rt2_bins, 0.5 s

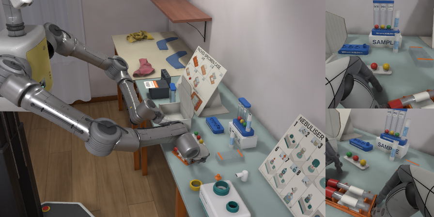R 754 -49 23, -24 35 -91, 83 56 0, 2, tips 16 38 135, 17 64 136, 7 47 81, -11 44 72. L 702 91 24, 32 -47 -82, -82 -57 0, 15, tips 15 -28 134, 16 -73 135, 7 -47 80, -11 -43 71. Base. Camera 657 -1283 965, -3 88 -48, 100 3 0

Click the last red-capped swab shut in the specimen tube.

0 128 128 128 128 128 128 253 128 128 128 128 128 128 128 128 128 128 128 128 135 118 128 128 128 128 220 128 128 128 128 128 128 128 128 128 128 128 128 128 128 128
